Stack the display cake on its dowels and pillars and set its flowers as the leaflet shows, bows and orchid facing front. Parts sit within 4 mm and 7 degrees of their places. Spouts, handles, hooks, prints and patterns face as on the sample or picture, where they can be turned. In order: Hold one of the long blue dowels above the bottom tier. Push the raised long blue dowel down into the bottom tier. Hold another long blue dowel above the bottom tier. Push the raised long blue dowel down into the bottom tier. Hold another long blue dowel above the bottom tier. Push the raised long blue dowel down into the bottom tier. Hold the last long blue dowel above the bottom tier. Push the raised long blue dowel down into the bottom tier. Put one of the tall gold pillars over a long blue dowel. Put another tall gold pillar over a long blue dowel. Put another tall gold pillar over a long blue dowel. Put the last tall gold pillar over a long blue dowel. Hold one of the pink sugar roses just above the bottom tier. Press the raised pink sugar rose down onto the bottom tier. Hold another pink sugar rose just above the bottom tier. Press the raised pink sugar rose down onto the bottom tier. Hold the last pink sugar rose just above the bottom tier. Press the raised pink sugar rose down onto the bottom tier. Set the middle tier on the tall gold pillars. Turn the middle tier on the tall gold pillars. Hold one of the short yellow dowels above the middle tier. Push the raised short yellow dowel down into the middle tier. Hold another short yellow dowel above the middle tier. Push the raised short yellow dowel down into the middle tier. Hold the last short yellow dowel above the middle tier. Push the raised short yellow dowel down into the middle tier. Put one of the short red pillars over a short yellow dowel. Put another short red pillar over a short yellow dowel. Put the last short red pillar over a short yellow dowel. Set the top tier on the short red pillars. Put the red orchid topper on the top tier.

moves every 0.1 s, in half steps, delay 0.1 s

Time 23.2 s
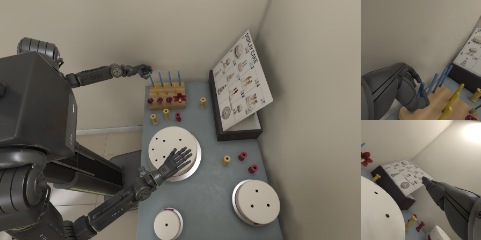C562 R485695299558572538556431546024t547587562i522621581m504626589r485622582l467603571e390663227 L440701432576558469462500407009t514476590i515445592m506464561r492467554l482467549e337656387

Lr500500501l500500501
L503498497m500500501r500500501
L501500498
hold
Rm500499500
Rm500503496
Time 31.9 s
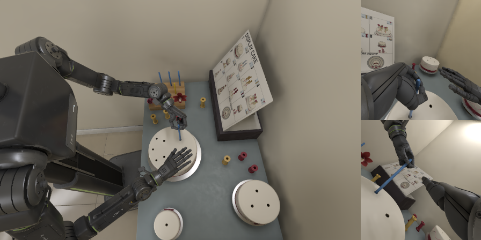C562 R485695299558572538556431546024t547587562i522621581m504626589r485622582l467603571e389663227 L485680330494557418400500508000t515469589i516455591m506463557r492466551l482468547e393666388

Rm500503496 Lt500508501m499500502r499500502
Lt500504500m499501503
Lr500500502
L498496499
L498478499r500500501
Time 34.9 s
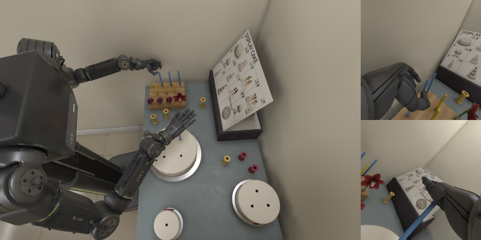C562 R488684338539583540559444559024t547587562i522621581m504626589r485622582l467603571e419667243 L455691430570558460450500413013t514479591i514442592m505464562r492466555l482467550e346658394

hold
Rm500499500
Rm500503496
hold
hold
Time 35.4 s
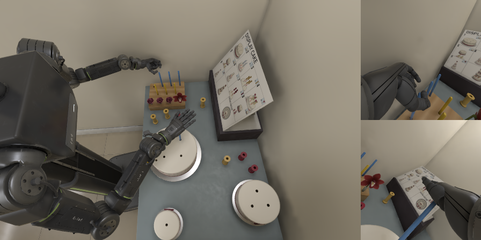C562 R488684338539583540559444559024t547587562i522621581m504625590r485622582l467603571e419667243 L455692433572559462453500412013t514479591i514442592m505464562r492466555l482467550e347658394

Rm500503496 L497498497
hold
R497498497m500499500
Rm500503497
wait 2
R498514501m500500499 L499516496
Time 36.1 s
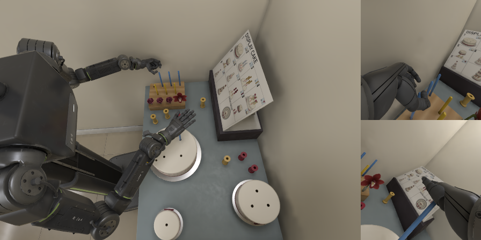C562 R488683338539583540559444559025t547587562i522621581m504627588r485622582l467603571e419667243 L455692433572559462453500412013t514479591i514442592m505464562r492466555l482467550e347658394

R497530505m500500499 L500532494
R497544503m500500499 L498546494
R498550501m500499500 L497546497
R499552496m500503496 L498532499
R498558494 L499516498
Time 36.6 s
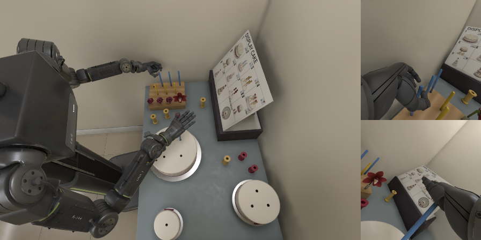C562 R488689339539583540558444559024t547587562i522621581m504625591r485622582l467603571e417668244 L455699432572559462453500412013t514479591i514442592m505464562r492466555l482467550e347658395

R498558494
R500560494
R500560494
R500558494 L499498498
R499554496
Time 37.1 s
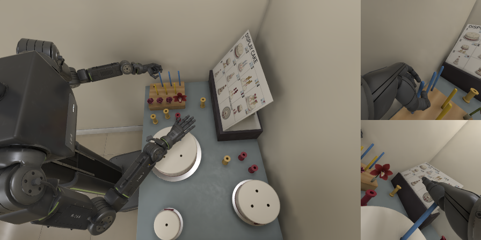C562 R488699338539583540558444559024t547587562i522621581m504626589r485622582l467603571e414669246 L455701432572559462453500412013t514479591i514442592m505464562r492466555l482467550e348658395

R501550496
R501546498
R501540498
R499528498m500499500
Rm500503496
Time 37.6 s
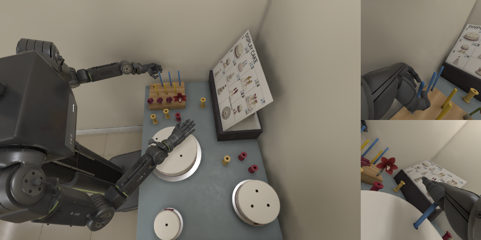C562 R488708338539583540558444559024t547587562i522621581m504626589r485622582l467603571e413670249 L455701432572559462453500412013t514479591i514442592m505464562r492466555l482467550e348658395

hold
R501516498500500500500
Rm500503496
hold
Rm500499500
Rm500503497 L504500499
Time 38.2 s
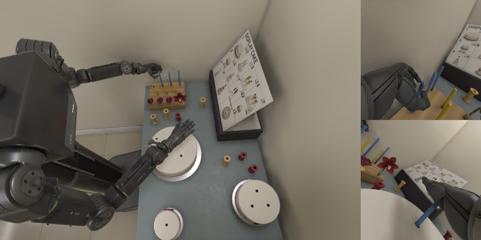C562 R487709338539583540558444559024t547587562i522621581m504626589r485622582l467603571e413670249 L454701432572559462453500412013t514479591i514442592m505464562r492466555l482467550e348658395

hold
hold
Rm500500499
Rm500500499
Rm500500499
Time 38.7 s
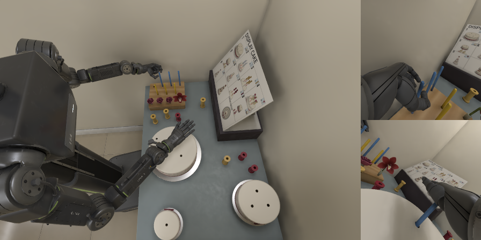C562 R487709338539583540558444559025t547587562i522621581m504627589r485622582l467603571e413670249 L455701432572559462453500412013t514479591i514442592m505464562r492466555l482467550e348658395

Rm500499500
R503518497m500503496
R503522497
R503524497
hold
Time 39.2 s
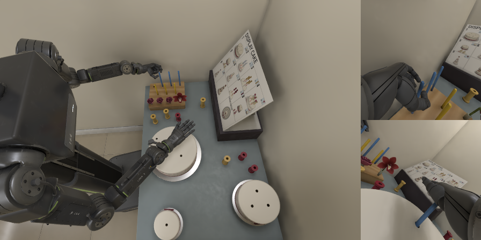C562 R487709338539583540558444559024t547587562i522621581m504626590r485622582l467603571e413670249 L455701432572559462453500412013t514479591i514442592m505464562r492466555l482467550e348658395

hold
hold
R503502497 Lt500495500i501505500
R503482495
R501458489504504501500 Li501506500
R496438478509508502500m500499500 Li500506500
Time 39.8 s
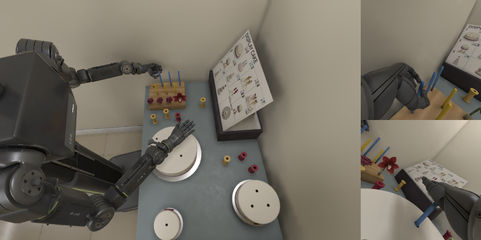C562 R487709338539584539559445560024t547587562i522621581m504626589r485622582l467603571e413670249 L455701432572559462453500412008t514476591i515446592m505464562r492466555l482467550e348658395

R482440443512516507500m500503496 Lt500499500i500506500
R469458405517522510500 Lt500498500i500506500
R464478379521528515500 Lt500497499i501506499
R463490369525530516500m500503496 Li501506499
R468492366526534518500 Lt500500499i500502499
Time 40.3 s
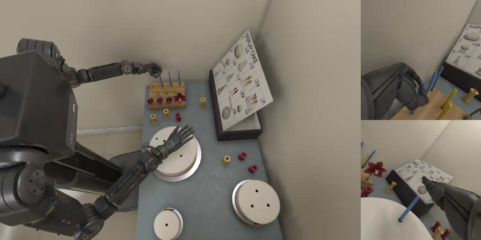C562 R484698325539582542568444547024t547587562i522621581m504626589r485622582l467603571e403669239 L455701432572559462453500412001t514473591i515453593m505464562r492466555l482467550e348658395

R472488364526534518500m500499500 Lt501497498i501503497m500499500
R480480364524534518500m500503497 Lt501494497i501505496m501500498r500500498l501500498
R488474368521530515500 Li501506496m500500497
R495472387516524512500 Lt501494498i501506497m500500497r500500498
R500476411513518509500m500500499 Lm500500497r500500498l501500498
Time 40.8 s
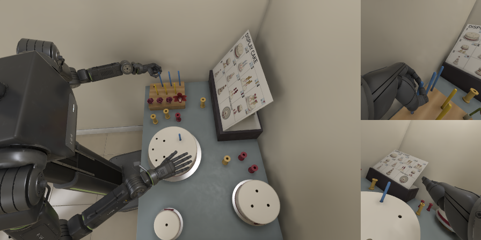C562 R479695297538579548583448519025t547587562i522621581m504627588r485622582l467603571e384662227 L455701432572559462453500412000t515472590i516455591m505464560r492466553l482467548e348658395

R501486446m500500499 Lt501494498m500500497r500500498
Rm500500499 Li501506497r500500498l500500498
Rm500499500 Lm500500497r500500498l500500498
Rm500503496
Lm500500498r500500498l500500498
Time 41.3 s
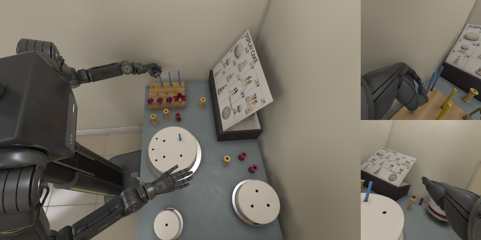C562 R479692285539578549587451509024t547587562i522621581m504625591r485622582l467603571e380658221 L455701432572559462453500412000t515472590i516455591m505464556r492466551l482467546e348658395

hold
hold
Lm500499499r500499499l500499499
L498500499
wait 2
Rm500499500 Lr500499499l500499500
Rm500503496
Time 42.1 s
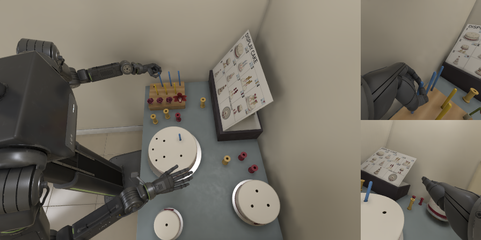C562 R479692285539578549586451509024t547587562i522621581m504626589r485622582l467603571e380658221 L455701432572559462453500412000t515472590i516455591m505463553r492465548l482466543e348658395

hold
Ll501501501
Rm500503496
hold
Rm500499500 Ll501501501
Rm500503497
hold
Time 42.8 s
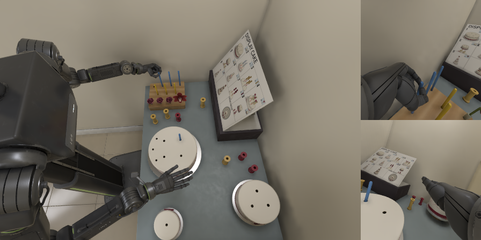C562 R479692285539578549586451509024t547587562i522621581m504625590r485622582l467603571e380658221 L455701432572559462453500412000t515472590i516455591m505463553r492465547l482466544e348658395

hold
Rm500500499
Rm500500499
Rm500500499
Rm500499500
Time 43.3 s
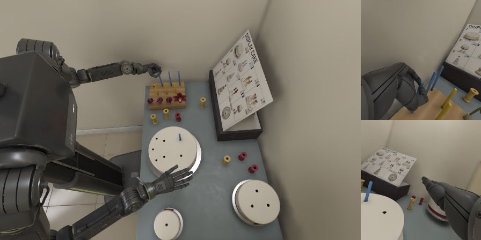C562 R479692285539578549586451509024t547587562i522621581m504626589r485622582l467603571e380658221 L455701432572559462453500412000t515472590i516455591m505463553r492465547l483467544e348658395

Rm500503496
hold
hold
L499478498
L498456499
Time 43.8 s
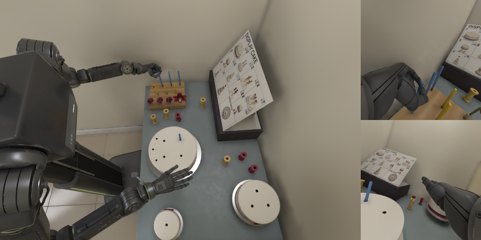C562 R479692285539578549586451509024t547587562i522621581m504626589r485622582l467603571e380658221 L455701432572559462453500412000t515472590i516455591m505463553r492465547l483467544e348658395

L498436499500502500500
R499500498 L500428492500506500500
L500428465500514500500
L501430431500520500500
L501438400500528500500
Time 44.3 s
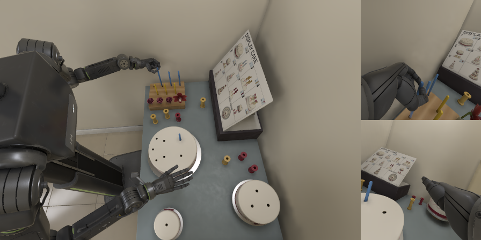C562 R479692285539578549586451509024t547587562i522621581m504626589r485622582l467603571e380658221 L455689430570559460450500413000t515472590i516455591m505463553r492465547l483467544e346658395

Rm500499500 L502446383500532500500
Rm500503496 L504454374498536501500
L505462370498538501500
L507466369498540501500
Rm500503496 L510470368499544498500
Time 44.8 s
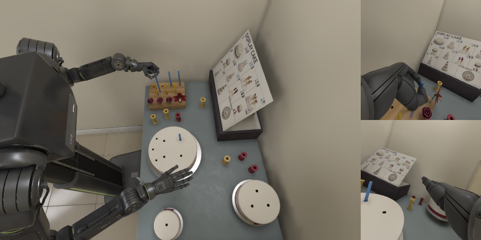C562 R479692285539578549586451509024t547587562i522621581m504626590r485622582l467603571e380658221 L455678406559559446432500426000t515472590i516455591m505463553r492465547l483467544e341656394

L517474368499546498500
Rm500499500 L523478369500548500500
Rm500503497 L528482371498548501500e560514527
L533484374498550501500e574520525
L537488375498550501500
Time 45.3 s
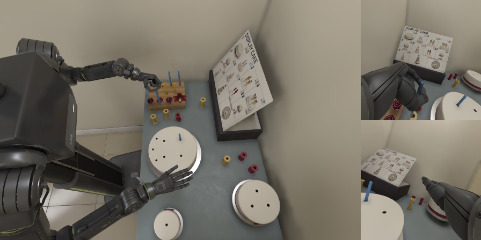C562 R479692285539578549586451509024t547587562i522621581m504625590r485622582l467603571e380658221 L459672378539559430412500452000t515472590i516456591m505463553r492465547l483467544e347657398

Rm500500499 L540488376500550500500
Rm500500499 L544490375500548500500
Rm500500499 L548492374500548500500
Rm500499500 L551496371500546500500
Rm500503496 L553498371500544500500
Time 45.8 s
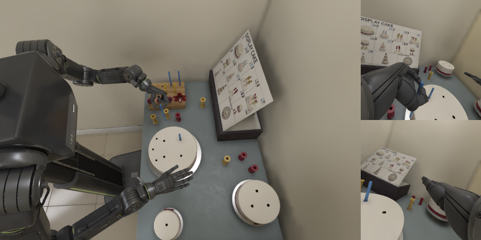C562 R479692285539578549586451509024t547587562i522621581m504626590r485622582l467603571e380658221 L467670351512559420401499485000t515472590i516456591m505463553r492465547l483467544e368662400

L555500370500540500500
L555502372500538500500
L553506373500536500500
L550512376499534498500
L541520397499528498500
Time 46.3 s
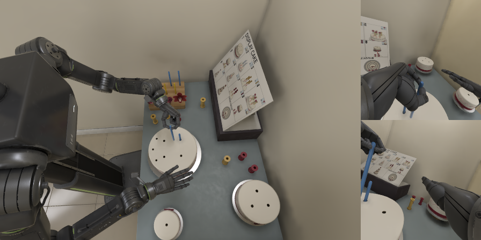C562 R480692285539578549587451509024t547587562i522621581m504626589r485622582l467603571e380658221 L478671324487559420401499515000t515472590i516456591m505463553r492465547l483467544e394665390

L530526423499520498500
L517520458500512500500
hold
Rm500499500
Rm500503496 L498500501
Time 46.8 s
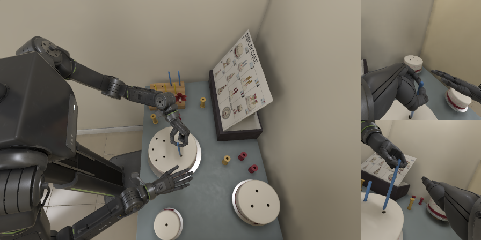C562 R480692285539578549587451509024t547587562i522621581m504626589r485622582l467603571e380658221 L485675309475559423405499530000t515472590i516456591m505463553r492465547l483467544e406664381

hold
hold
Rm500503496
hold
Rm500499500
Rm500503497
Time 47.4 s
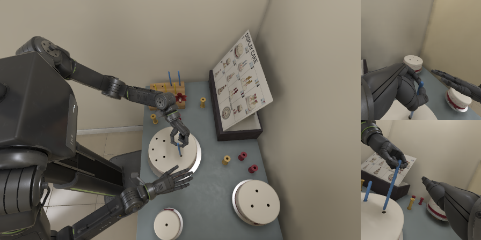C562 R480692285539578549587451509024t547587562i522621581m504626589r485622582l467603571e380658221 L485675309476559423405499530000t515472590i516456591m505463553r492465547l483467544e407664381

hold
hold
Rm500500499
Rm500500499
Rm500500499 L497498503
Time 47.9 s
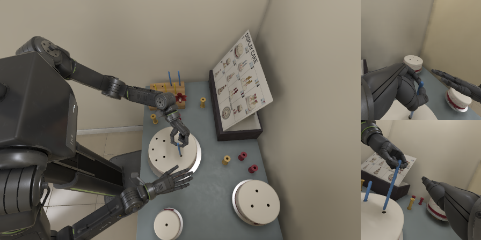C562 R480692285539578549587451509025t547587562i522621581m504627589r485622582l467603571e380658221 L485675309476559423404499530000t515472590i516456591m505463553r492465547l483467544e407664381

Rm500499500
Rm500503496
hold
hold
L499508498
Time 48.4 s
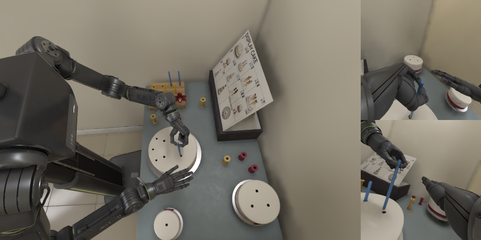C562 R479692285539578549587451509024t547587562i522621581m504626590r485622582l467603571e380658221 L485675309476559423404499530000t515472590i516456591m505463553r492465547l483467544e406664381

L499518496501500498500
L499524496e502498506
L499524498e501496512
L498516501e503494512
hold
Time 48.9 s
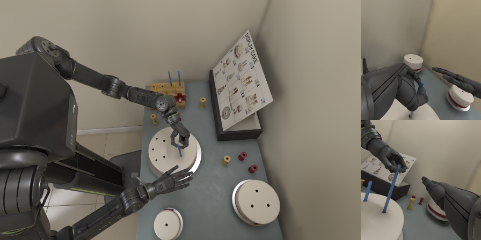C562 R479692285539578549587451509024t547587562i522621581m504626589r485622582l467603571e380658221 L485679308476559423405500530000t515472590i516456591m505463553r492465547l483467544e406664382

Rm500499500
Rm500503496
hold
L498502501
Rm500503496
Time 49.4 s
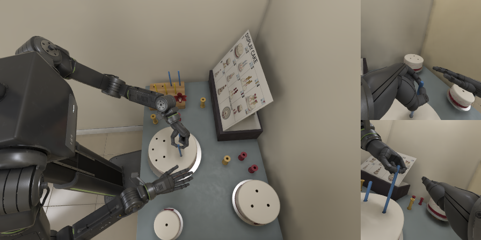C562 R479692285539578549587451509024t547587562i522621581m504626589r485622582l467603571e380658221 L485679309476560423404500530000t515472590i516456591m505463553r492465547l483467544e407663382

hold
Rm500499500
Rm500503497 Lt500496499i501504498l500501501
Lt500499499i500502499l500500501
Lt500501500i500499500l500499500
Rm500500499 Lt500501500l500499499
Rm500500499 Lt500502500i500498500
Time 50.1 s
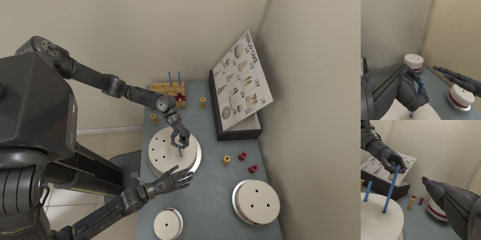C562 R479692285539578549587451509025t547587562i522621581m504628587r485622582l467603571e380658221 L485679309476560423404500530001t515473590i516455591m505463553r492465547l482467545e407663382

Rm500500499 Lt500502500i500498500
Rm500499500 Lt500506501i499492500m500500501r500501501l500500501
Rm500503496 Lt499507501i498489500m500501505r500502503l501501502
Lt499504500m500501506r500501505l500501504
Lt499500500m500501506
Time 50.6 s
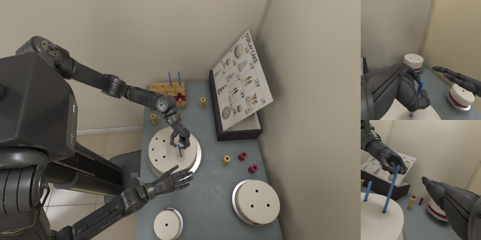C562 R479692285539578549587451509023t547587562i522621581m504624591r485622582l467603571e380658221 L485680309476560423404500530011t515479590i515447591m505463555r492466548l482467545e407663382

L498496501m500500504r500500502
L498480501m500500503r500500502l500500502
R499496502 L498460501
R504484513495498497500e515502494 L497442505500496500500
R512468528490494494500e529506494 L496438514500492500500r500500502
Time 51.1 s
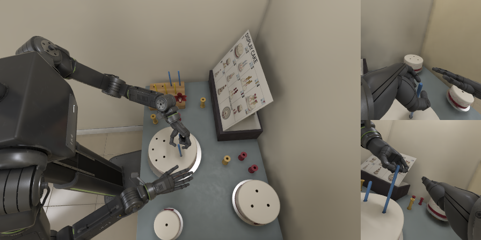C562 R480692285539578549587451509024t547587562i522621581m504626589r485622582l467603571e380658221 L485677309476559423404500530013t514479590i514442591m505464562r492466553l482468549e407663383

R521452552483488490500 L490448546500486500500
R526444571477482486500 L486466583499480498500
R528450586472478483500m500499500 L482486613498474499500
R528460592470476482500m500503496 L478500627498468499500
R528474600470476482500 L476508629498466501500
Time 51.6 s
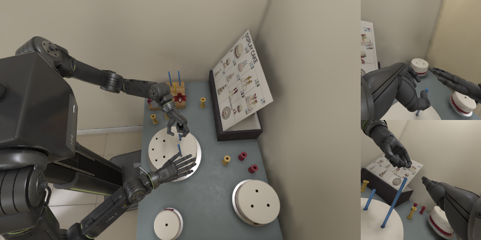C562 R484684296541581543581446524024t547587562i522621581m504625590r485622582l467603571e391661222 L484667320485560421402500518013t514479590i514442591m505464562r492466555l482468550e402662391

R528486600470478482500 L476512629498464501500
R522504583477482486500m500503496 L476516629498462501500
R514520556485488490500 L478518629499458498500
R506522529492492494500m500499500 L478520627499456498500
Rm500503497 L479520624499456498500
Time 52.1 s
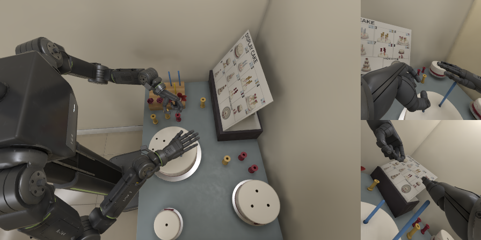C562 R490682314545583533570444545024t547587562i522621581m504626589r485622582l467603571e406666231 L479670348508558419400500491013t514479590i514442591m505464562r492466555l482468550e382661403

L479522622498454501500
L480524622498454501500e428496495
Rm500500499 L482526619500454500500e434500486
Rm500500499 L482528621500454500500
Rm500500499 L482528621500454500500
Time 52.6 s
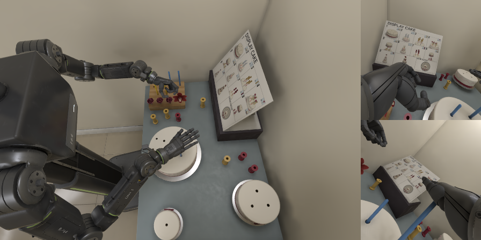C562 R490684316546583532568444547025t547587562i522621581m504628587r485622582l467603571e407666233 L476674372532558425408501462013t514479590i514442591m505464562r492466555l482468550e365659405

Rm500499500 L481530624500454500500
Rm500503496 L481530624500456500500
L482532626500458500500
L483532625499460498500
L483534623498462499500
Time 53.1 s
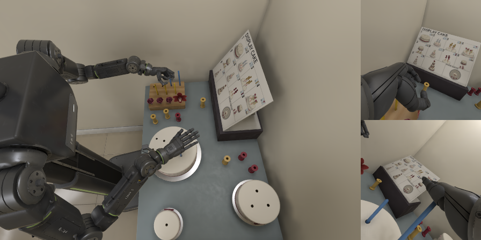C562 R490684316546583532568444547024t547587562i522621581m504625590r485622582l467603571e407666233 L473680402556557440427501432013t514479590i514442591m505464562r492466555l482468550e357658402

L483538623498464501500
L483542617500466500500
L486542597500472500500
L489540570500478500500
Rm500499500 L492528540
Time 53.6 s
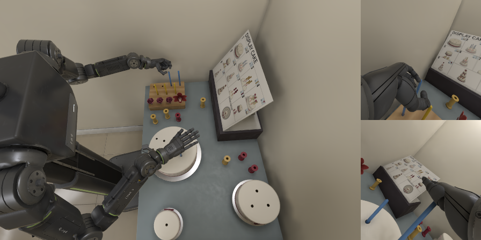C562 R490684316546583532568444547024t547587562i522621581m504626589r485622582l467603571e407666233 L470688428569556455446500416013t514479590i514442591m505464562r492466555l482468550e357658402

Rm500503496
hold
hold
Rm500503496
hold
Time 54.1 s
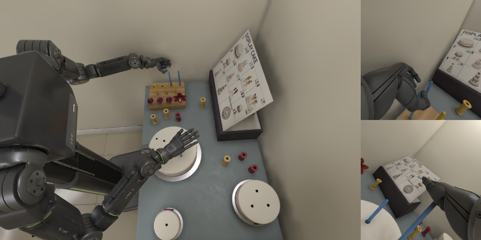C562 R490684316546583532568444547024t547587562i522621581m504626589r485622582l467603571e407666233 L469692433572556459450500413013t514479590i514442591m505464562r492466555l482468550e358658402

Rm500499500
Rm500503497
hold
hold
Rm500500499
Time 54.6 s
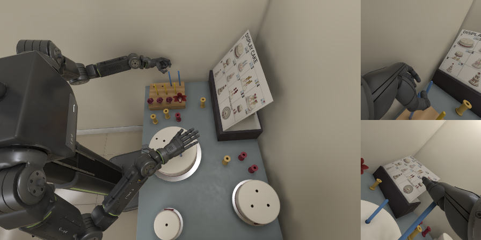C562 R490684316546583532568444547025t547587562i522621581m504628587r485622582l467603571e407666233 L469692433572556459450500413013t514479590i514442591m505464562r492466555l482468550e358659402

Rm500500499
Rm500500499 L499498496
Rm500499500
Rm500503496 L499498496
hold
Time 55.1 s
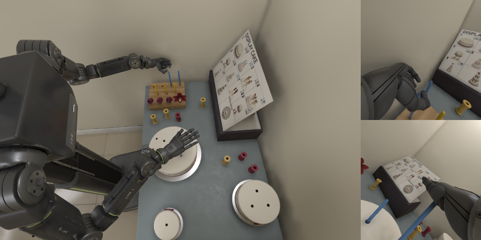C562 R490684316546583532568444547023t547587562i522621581m504624591r485622582l467603571e407666233 L469692433572556459450500413013t514479590i514442591m505464562r492466555l482468550e358659401

hold
R498516501 L501514496
R498532501 L502532493
R498546501 L502546493
R498548499 L499546496
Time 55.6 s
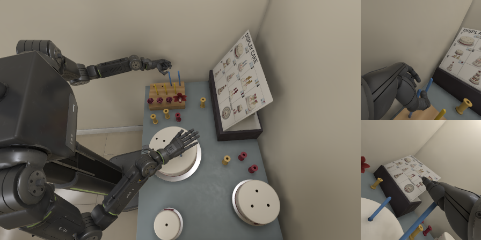C562 R490687316546583532568444547024t547587562i522621581m504626589r485622582l467603571e406667233 L470695433572556459450500413013t514479590i514442591m505464562r492466555l482468550e358659401

R498552499 L498532499
R499556496
R499558496m500499500
R499558496m500503496
R499558496500500500500
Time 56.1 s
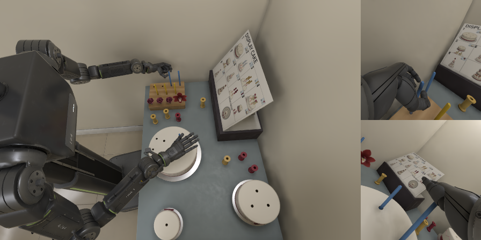C562 R490697316546583532568444548024t547587562i522621581m504625591r485622582l467603571e403668236 L470701432572556459450500413013t514479590i514442591m505464562r492466555l482468550e360659402

R499558496
R499554498m500503496
R499548498
R499542498m500499500
R499538498m500503497
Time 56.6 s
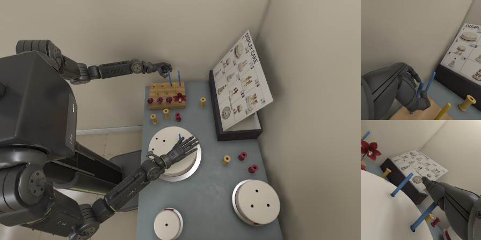C562 R490706316546583532568444548024t547587562i522621581m504626589r485622582l467603571e401669240 L470701432572556459450500413013t514479590i514442591m505464562r492466555l482468550e360659402

R499528498
hold
Rm500500499
Rm500500499
Rm500500499
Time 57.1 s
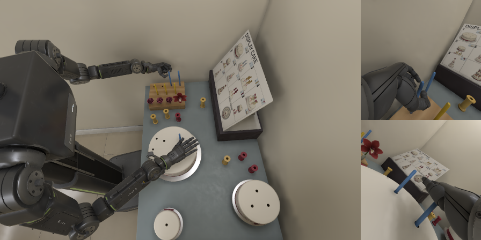C562 R490709316545583532568445548025t547587562i522621581m504627589r485622582l467603571e401669241 L469700432572556459450500413013t514479590i514442591m505464562r492466555l482468550e360659402

Rm500499500
Rm500503496
L504500499
L506500498
hold
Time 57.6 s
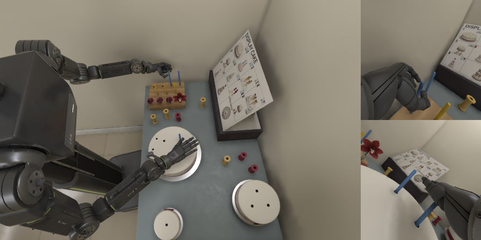C562 R490709316545583532568445548024t547587562i522621581m504626590r485622582l467603571e401669241 L469700432572556459450500413013t514479590i514442591m505464562r492466555l482468550e360659402

hold
hold
R501500498 Lt500497500i500503500
R501480498 Lt500495500i500505500
R501464498
R501450496502502499500m500499500 Li500505500
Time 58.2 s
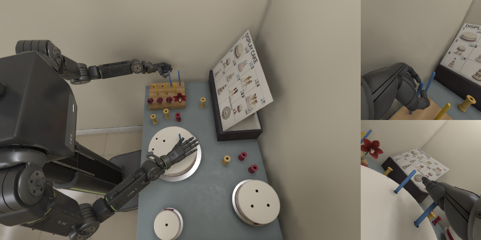C562 R490709316545584531569445548024t547587562i522621581m504626589r485622582l467603571e401669240 L470701432572556459450500413009t514476590i514445591m505464562r492466555l482468550e360659402

R490444480504502505500m500503496 Li500505500
R478446458503502510500 L497498497t500499500i500505500
R465466427505504517500 Lt500498500i500505500
R456488404505506524500m500503496 Lt500497500i500505500
R454498388505506526500e481440389 Lt500497500i500505500
